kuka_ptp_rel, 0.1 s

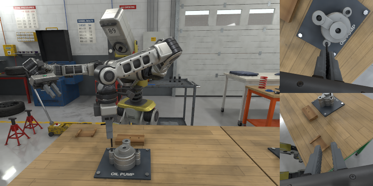R joints 86 55 -74 94 -53 70 -53, 470 -131 212, 0 77 -64, 100 0 0, 21. L joints 119 31 -133 76 -58 73 164, 534 239 128, 0 0 -100, 73 69 0, 5. Torso joints 341. Base. Camera 911 562 404, -85 -45 -26, -47 88 -1

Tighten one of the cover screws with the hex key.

L: GRIP(0.1)
